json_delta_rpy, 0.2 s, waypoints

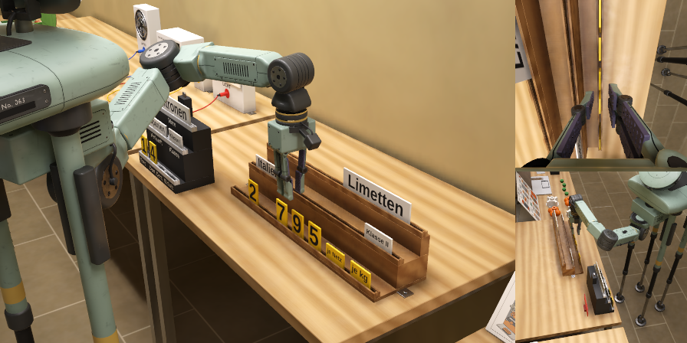R 526 -281 930, 0 0 -100, -92 40 0, 24. Base. Camera -468 -918 1523, 73 53 -43, 57 -82 -4

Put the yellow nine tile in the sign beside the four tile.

{"arm": {"position": {"x": -2.9, "y": -13.7, "z": -23.5}, "rotation": {"roll": -0.1, "pitch": -0.1, "yaw": 0.0}}, "base": {"forward": -0.5, "left": -0.2, "turn_left": 0.0}}
